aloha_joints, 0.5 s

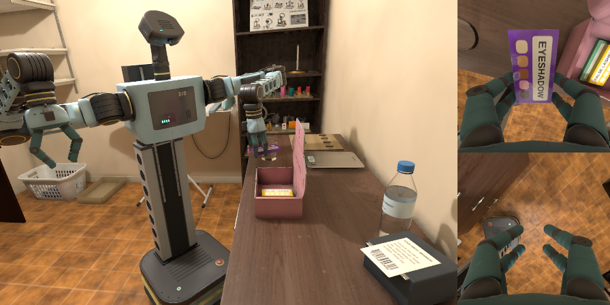R joints 113 105 -78 127 -76 113 -66, 303 -419 1053, 14 0 -99, 2 -100 0, 30, tips 18 -23 131, 19 23 131, -19 23 131, -19 -23 131. L joints 106 61 -104 131 -88 88 39, 368 204 914, 5 8 -100, 86 -52 0, 53, tips 19 34 130, 19 -35 131, -19 -34 131, -19 35 131. Torso joints 631. Base. Camera 1044 -452 1270, -75 56 -36, 62 78 -7
[1.858, 1.059, -1.817, 2.293, -1.533, 1.537, 0.672, 0.47, 0.019, 0.034, 0.130, 0.019, -0.035, 0.131, -0.019, -0.034, 0.131, -0.019, 0.035, 0.131, 1.979, 1.829, -1.361, 2.214, -1.330, 1.979, -1.160, 0.27, 0.018, -0.023, 0.131, 0.019, 0.023, 0.131, -0.019, 0.023, 0.131, -0.019, -0.023, 0.131, 0.631, 0.000, 0.000, 0.000]

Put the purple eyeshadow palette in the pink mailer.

[1.779, 0.485, -1.771, 1.733, -1.484, 1.478, 0.445, 0.34, 0.019, 0.025, 0.129, 0.019, -0.019, 0.128, -0.019, -0.019, 0.129, -0.019, 0.020, 0.128, 1.979, 1.833, -1.362, 2.217, -1.330, 1.978, -1.162, 0.27, 0.018, -0.024, 0.131, 0.019, 0.023, 0.131, -0.019, 0.023, 0.131, -0.019, -0.023, 0.131, 0.632, 0.000, 0.000, 0.000]
